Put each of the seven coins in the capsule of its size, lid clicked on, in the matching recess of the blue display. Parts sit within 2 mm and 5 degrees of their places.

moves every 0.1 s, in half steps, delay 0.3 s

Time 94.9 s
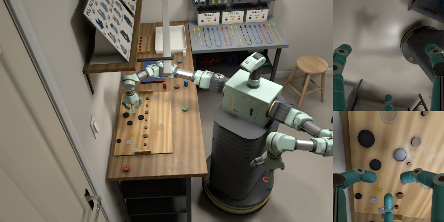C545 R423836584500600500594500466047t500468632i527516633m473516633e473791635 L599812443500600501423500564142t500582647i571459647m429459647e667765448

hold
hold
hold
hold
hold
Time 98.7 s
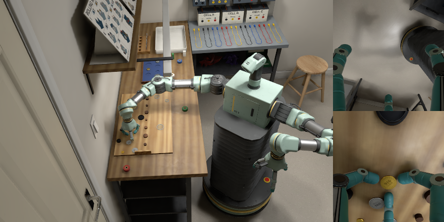C545 R417862557500600500595500470038t500473632i523513632m477514632e466801608 L601812443500600500422500563142t500582647i571459647m429459647e670764446

Ri496498501m504498501
Rt500503501i496498501
Rt500503500i499499500m504498500
Rt500500499m501499499
Rt500501498i496497497m504498497
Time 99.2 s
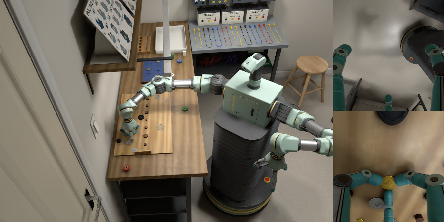C545 R417862557500600500595500470025t500479632i517510632m483510632e466801608 L601812443500600500422500563142t500582647i571459647m429459647e670764446

Rt500502498i495497497m504497497
R503496503
R503488503t500503498m505497497
R502472507i494497497
R499450513t500504498
R495438536
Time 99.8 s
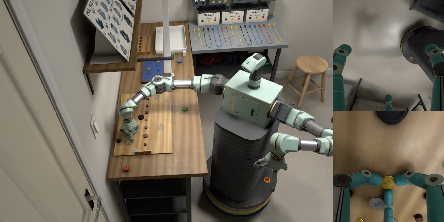C545 R417862556500600500595500470024t500479632i517510632m483509632e466801608 L601812443500600500422500563142t500582647i571459647m429459647e670764446

R491438567
R486452597
R481470614
R482486613501500499500
R484500601
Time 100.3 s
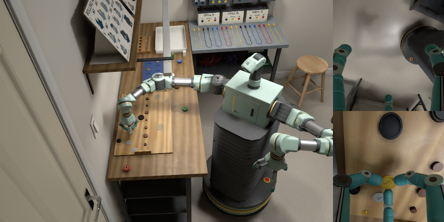C545 R416854563500600500595500470024t500479632i517510632m483509632e467798611 L601812442500600500422500563142t500582647i571459647m429459647e670764446

R490504574
hold
R500500518
hold
hold
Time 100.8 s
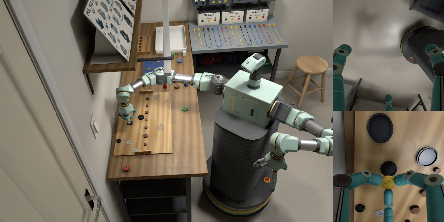C545 R413852582500600500595500470024t500479632i517510632m483509632e470796623 L600812443500600500422500563142t500582647i571459647m429459647e670764446

hold
R504514501
R504530501
R504538501
R504534501
R503524500
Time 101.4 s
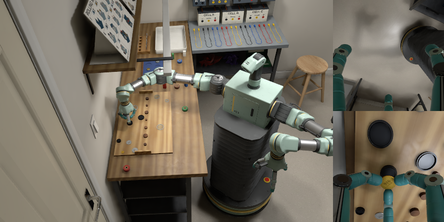C545 R412853584500600501595500470024t500479632i517510632m483509632e470796624 L600812443500600500422500563142t500582647i571459647m429459647e670764446

R501516501
hold
hold
R503498500
hold
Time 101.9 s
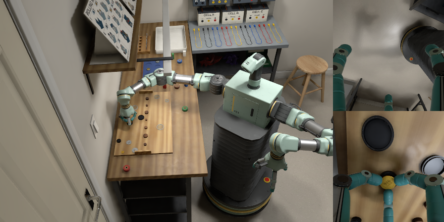C545 R413860584500600501595500470024t500479632i517510632m483509632e470799624 L600812443500600500422500563142t500582647i571459647m429459647e670764446

hold
Rt500502499i497498498m503499498
R503496500t500500501i499500500m501500500
R503494500t500498500i501501500m499501500
Rt500497500i503502500m497502500
R503492500t500495500i504502500m496502500
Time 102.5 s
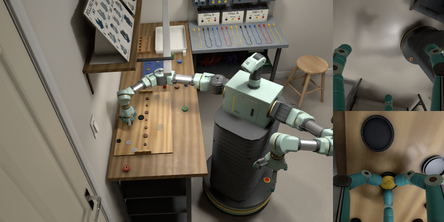C545 R412860584500600501595500470024t500479632i517510632m483509632e470799624 L600812443500600500422500563142t500582647i571459647m429459647e670764446

R503490500t500491500i509505500m490506500
R501482501
R504476504
R512462513i503502500
R524452530
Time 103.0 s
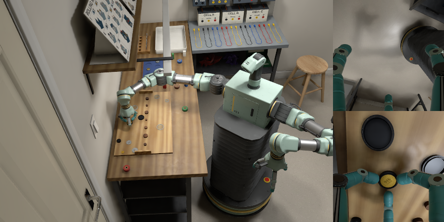C545 R413859584500600501595500470039t500471632i523513632m477513632e470799624 L600812443500600500422500563142t500582647i571459647m429459647e670764446

R544454558
R563466586
R577480603
R583490611
R586496611499500499500
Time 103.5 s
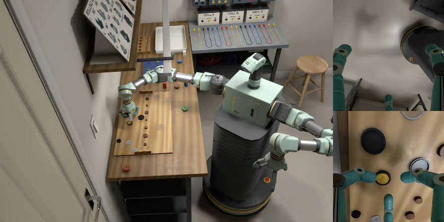C545 R416853589500600501595500470048t500468632i528516632m473516632e472797629 L600812443500600500422500563142t500582647i571459647m429459647e670764446

R586498611
R586496611e584502602
R584496613e589504596
R586498614e596506588
R584498613e599504581
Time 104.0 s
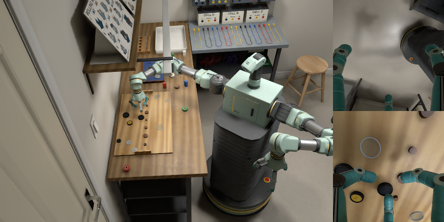C545 R432851611500600500595500470048t500468632i528516632m473516632e485796652 L600812443500600500422500563142t500582647i571459647m429459647e670764446

R584500613e602502575
R583502609e603500568
R572510594e594504551
R559518575
R537518546
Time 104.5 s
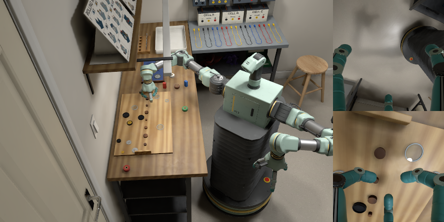C545 R446851631500600500595500470048t500468632i528516632m473516632e505797670 L600812443500600500422500563142t500582647i571459647m429459647e670765446

R520510523500500500500
hold
hold
hold
R503512503
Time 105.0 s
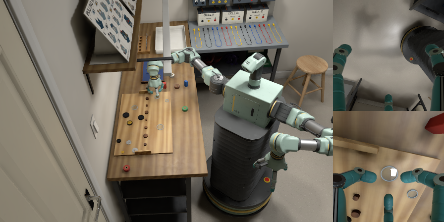C545 R457855645500600500595500470048t500468632i528516632m473516632e518798678 L600812443500600500422500563142t500582647i571459647m429459647e670764446

R503526503
R503534503
R503532503
R503524503
R503516500
R503508500
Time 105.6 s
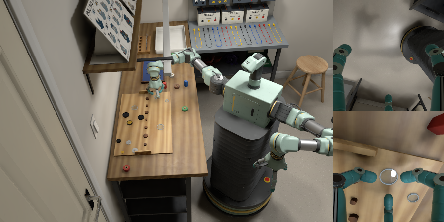C545 R457858646500600500595500470048t500468632i528516632m473516632e519799679 L600812443500600500422500563142t500582647i571459647m429459647e670765446

hold
hold
hold
Rt500504500i496498500m503498500
Rm504498500
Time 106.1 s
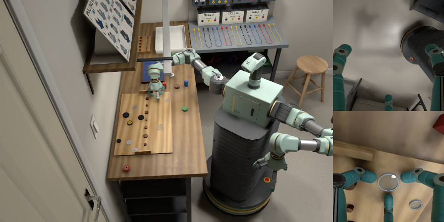C545 R457862646500600500595500470048t500468632i528516632m473516632e519801679 L600812443500600500422500563142t500582647i571459647m429459647e670764446

Ri496497500m504498500
Rt500506500i496497500m504498500
Ri496497500m504498500
Rt500504500i496498500m504498500
Rt500498500i500501500m501499500
Rt500500499i497498498m503498498
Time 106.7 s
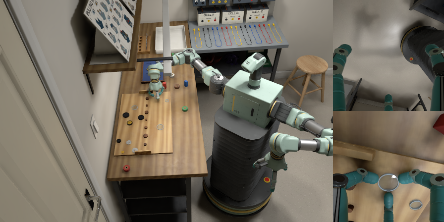C545 R457862646500600500595500470038t500473632i523513632m477514632e519801679 L600812443500600500422500563142t500582647i571459647m429459647e670765446

Rt500502498i495497497m504497497
R501496501t500503499i495497498m505497498
R501492501i494497498
R501486501t500504498i494497497m506497497
R501478499t500505498i493496497
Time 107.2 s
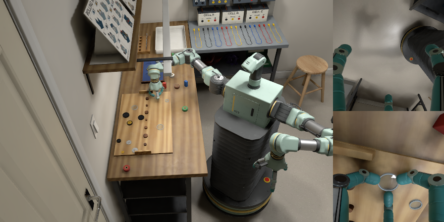C545 R457862646500600500595500470033t500475632i521512632m479512632e519801679 L600812443500600500422500563142t500582647i571459647m429459647e670765446

R495460490i492496496m507496496
R486446477t500506497i491496495m508496495
R465444450i491495495m509495495e446484473
R445454421t500507497e418492456
R429470399e400498440
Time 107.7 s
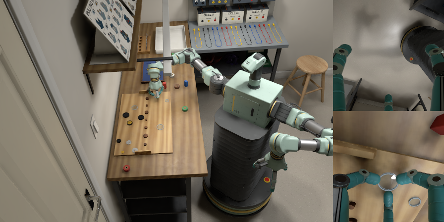C545 R457859645500600500595500470033t500475633i521512633m479512632e519799679 L600812443500600500422500563142t500582647i571459647m429459647e670765446

R422482390e393498428
R421492387e394498421
R421494387
R420496386
R420496386
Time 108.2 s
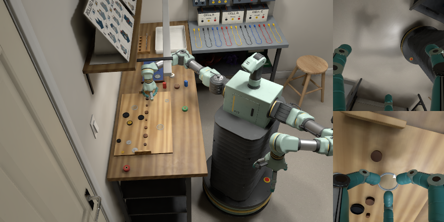C545 R446851631500600500595500470033t500475633i521512633m479512632e504797670 L600812443500600500422500563142t500582647i571459647m429459647e670765446

R420496386
R420496386
R420496386
R423498388
R433500400e442496381 Le499500499
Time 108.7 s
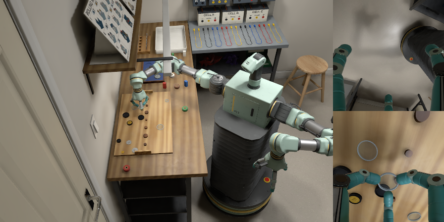C545 R430851608501600500595499470033t500475633i521512633m479512632e485797652 L600812443500600500422500563142t500582647i571459647m429459647e670765446

R446504419
R466504448
hold
Rt500507496i490495494
hold
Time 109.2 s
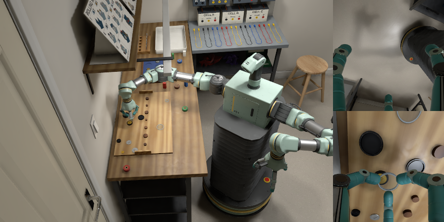C545 R415852587501600500595499470033t500475633i521512633m479512632e472796629 L600812443500600500422500563142t500582647i571459647m429459647e670764446

hold
hold
R501512499
R501528499
R501536499
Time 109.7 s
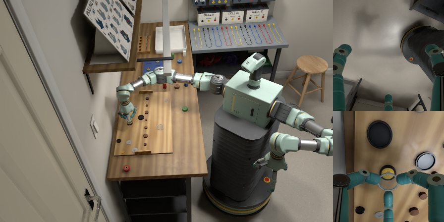C545 R413852584500600500595500470033t500475633i521512633m479512632e470796625 L600812443500600500422500563142t500582647i571459647m429459647e670764446

R500532500
R501522501
R501516501
R503514500
R503514500
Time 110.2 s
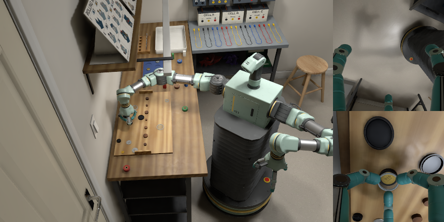C545 R412858584500600500595500470033t500475633i521512633m479512632e470798624 L600812443500600500422500563142t500582647i571459647m429459647e670764446

R503516500
R503520500
R503520500
hold
hold
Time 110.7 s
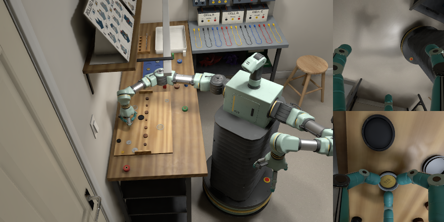C545 R412860584500600499595500470033t500475632i521512632m479512632e470799624 L601812443500600500422500563142t500582647i571459647m429459647e670764446

hold
R501506501
R501496501
R501490501
R503486500
R504478501
R504468501
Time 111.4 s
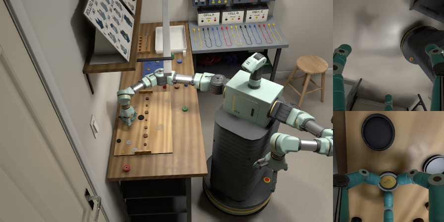C545 R412860584500600500595500470033t500475632i521512632m479512632e470799624 L601812442500600500422500563142t500582647i571459647m429459647e670765446

R504454501
R504440504
R505420510
R505404521
R511402539
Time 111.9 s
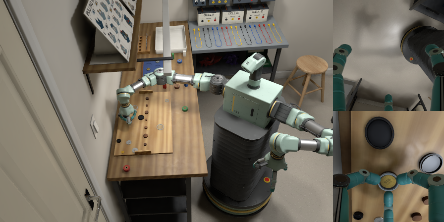C545 R412855584500600500595500470033t500476632i521512632m479512632e470798624 L600812443500600500422500563142t500582647i571459647m429459647e670764446

R515414559
R519440568501500499500
R518464567
R514482547
hold
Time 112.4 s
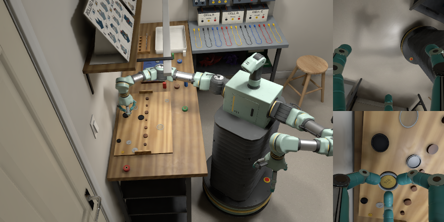C545 R414839590500600500595500470033t500476632i521512632m479512632e471792627 L600812443500600500422500563142t500582647i571459647m429459647e670764446

hold
hold
hold
hold
B498498496
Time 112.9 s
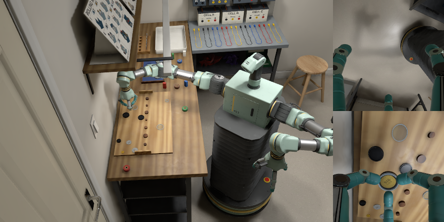C545 R415836597501600500595499470033t500476632i521512632m479512632e474791633 L600812443500600500422500563142t500582647i571459647m429459647e670764446

B491493484
R502498504 B481486466
B472480450
B465475438
B461473432
B460473431
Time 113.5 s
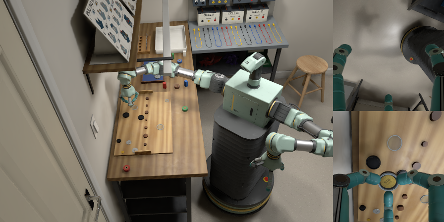C545 R417836609501600501594500466033t500476632i521512632m479512632e477791644 L595813446500600501425500567142t500582647i571459647m429459647e665765448

B464475437
B470479447
B479485462
B489492480
hold
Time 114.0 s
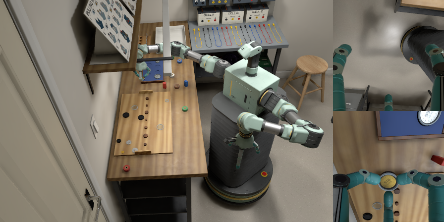C545 R435836677501600500584499445033t500476632i521512632m479512632e501792694 L570811477500600499443501582142t500582647i571459647m429459647e638764460

hold
hold
hold
hold
hold
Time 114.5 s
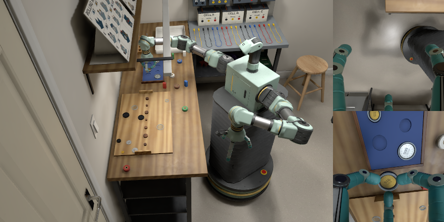C545 R443836694501600500580499439033t500476632i521512632m479512632e510791708 L564812485500600500448500586142t500582647i571459647m429459647e631765465

hold
hold
hold
hold
hold
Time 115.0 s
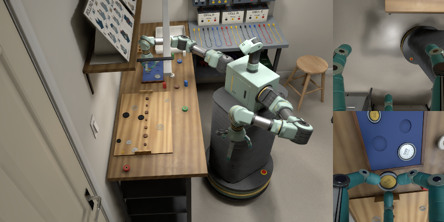C545 R443836695501600500579499439033t500476632i521512632m479512632e510792708 L564811486500600500449500586142t500582647i571459647m429459647e631764465

R497516527
R490536553
R486554576
R485562580
R487562569500500503500
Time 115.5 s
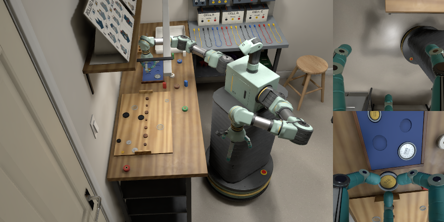C545 R443836695501600500580499439033t500476632i521512632m479512632e510792708 L564812486500600500449500586142t500582647i571459647m429459647e631764465

R492556551
R496536529
R501518514
hold
hold
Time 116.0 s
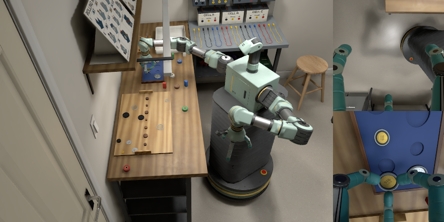C545 R439849709501600500580499439033t500476632i521512632m479512632e509795707 L564812486500600500449500586142t500582647i571459647m429459647e631764465

hold
R503510500
R503524500
R503532500
R503530500
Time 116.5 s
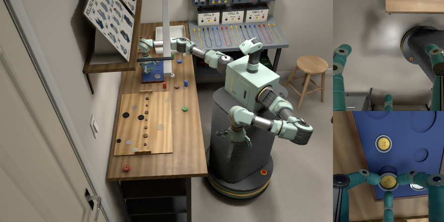C545 R439851711500600500580500439033t500476632i521512632m479512632e510796707 L564812486500600500449500586142t500582647i571459647m429459647e631765465

R503522500
R503516500
R503512500
R503510500i491494495m510496495
hold
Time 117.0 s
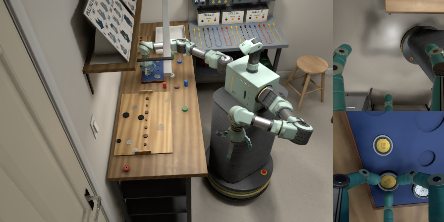C545 R439857711500600500580500439033t500476632i521512632m479512632e510797707 L564812486500600500449500586142t500582647i571459647m429459647e631764465

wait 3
Rt500503499i495497498m505498498
R503498500t500499500i499500500m500499500
Rt500498500i501501500m499501500
Rt500497500i503502500m497502500
Rt500496500i504502500m496502500
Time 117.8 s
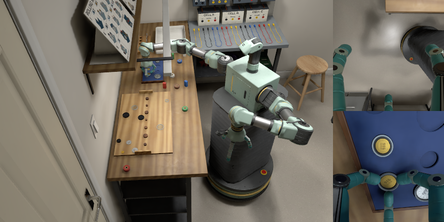C545 R439859711500600500580500439033t500476632i521512632m479512632e510798707 L564812485500600500449500586142t500582647i571459647m429459647e631764465

R503494497t500494501i507504502m493504502
R503488497t500494502
R504482498
R503478500
R503470500
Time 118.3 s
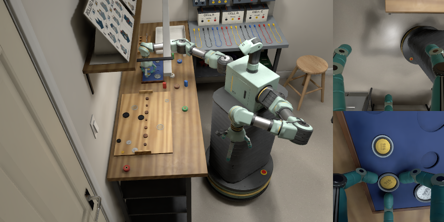C545 R439859711500600500580500439042t500471632i525514633m475515633e510798707 L564812486500600500449500586142t500582647i571459647m429459647e631764465

R503454497500508500500
R504438490500516500500
R504418471500522500500
R507408450500524500500
R511412424500524500500
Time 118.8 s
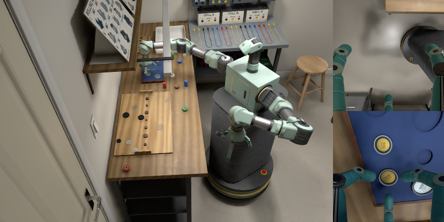C545 R439855711500600500579500439051t500467634i529516634m471517634e510797707 L564812486500600500449500586142t500582647i571459647m429459647e631764465

R514428403500524500500
R516450389501526499500
R517468381501526499500
R517482391500526500500
R515490409500524500500
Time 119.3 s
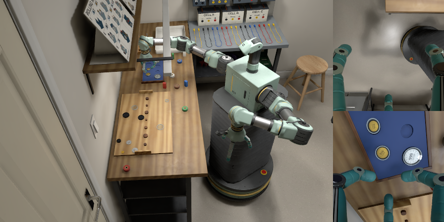C545 R440839698500600500567500426051t500467634i529516634m471517634e509793707 L564812486500600500449500586142t500582647i571459647m429459647e631764465

R511494440499518499500
hold
hold
hold
hold
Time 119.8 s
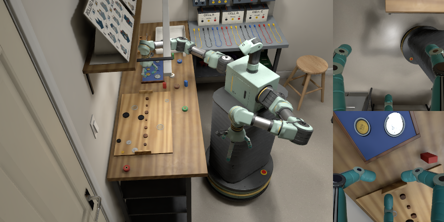C545 R443836680500600501555500416051t500467634i529516634m471517634e507792705 L564812485500600500449500586142t500582647i571459647m429459647e631764465

B500500501
B503502508
B508505520
B515509535
B520512549
B524515561
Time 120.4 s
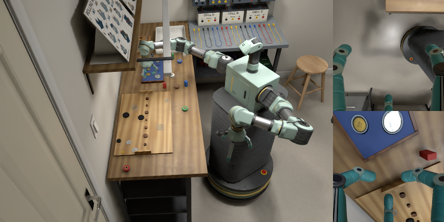C545 R442836678501600500554500416051t500467634i529516634m471517634e506792703 L565812485500600500448500585142t500582647i571459647m429459647e632764465

B527518570
B529519575
B530520576
R506496503 B529519575
B528518570
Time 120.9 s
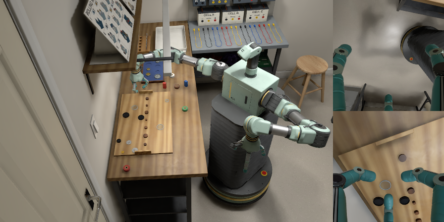C545 R426836634501600500569499427051t500467634i529516634m471517634e484792671 L582812467501600500433500574142t500582647i571459647m429459647e651765460

B525516563
B521513552
B515509539
B509505523
B503502509
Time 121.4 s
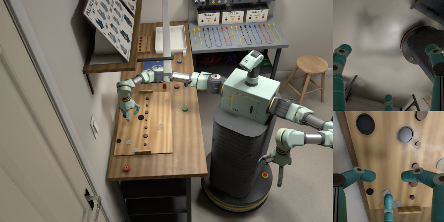C545 R418836570501600500585500447051t500467634i529516634m471517634e464792620 L611812448500600500416500555142t500582647i571459647m429459647e680765458

hold
hold
hold
hold
hold
